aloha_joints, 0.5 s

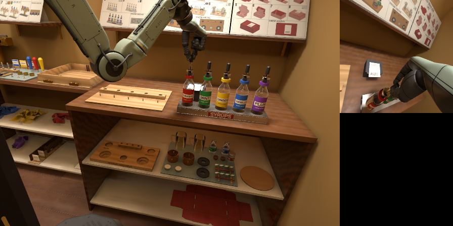R joints 9 21 115 2 -96 -2, 655 -70 280, 5 -1 -100, 99 -12 5, 2, tips 20 41 149, 21 71 150, 8 52 80, -13 50 71. Torso joints 787. Base. Camera -76 -617 439, 66 60 -45, 69 -72 4
[0.164, 0.360, 2.011, 0.027, -1.672, -0.030, 0.02, 0.020, 0.041, 0.149, 0.021, 0.071, 0.150, 0.008, 0.052, 0.080, -0.013, 0.050, 0.071, 0.787, 0.000, 0.000, 0.000]

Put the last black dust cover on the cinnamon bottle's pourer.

[0.164, 0.340, 1.996, 0.027, -1.636, -0.031, 0.00, 0.021, 0.045, 0.147, 0.022, 0.066, 0.149, 0.008, 0.053, 0.080, -0.013, 0.050, 0.071, 0.787, 0.000, 0.000, 0.000]
